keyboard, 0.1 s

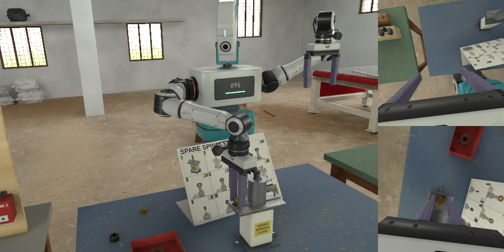R 140 516 860, 0 100 0, -43 0 90, 35. L 550 212 1264, 0 100 0, -94 0 -33, 128. Base. Camera 689, -1 29 96, 100 4 0

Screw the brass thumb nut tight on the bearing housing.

R> f1 q13
